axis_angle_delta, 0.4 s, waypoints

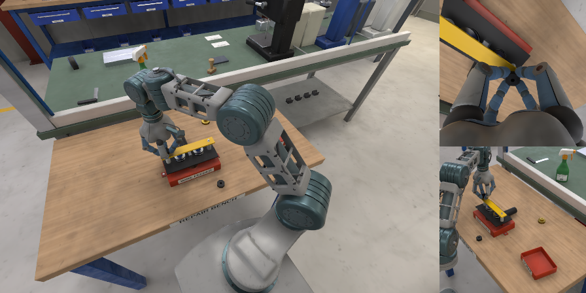R 491 84 140, -1 0 -100, 23 97 0, 22, tips 0 -20 157, 20 0 157, 0 21 157, -21 0 156. Base. Camera 8 126 688, 56 -31 -76, -48 -88 0

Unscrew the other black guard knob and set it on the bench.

position: 0.0 0.0 0.1; rotation: 0.00 0.00 1.00 50.7; gripper: 0.8; thumb: 0.0 3.1 -1.9; index: -4.3 0.0 -3.3; middle: 0.0 -4.3 -3.3; ring: 4.1 0.0 -3.1
base: 0.0 0.0 0.0
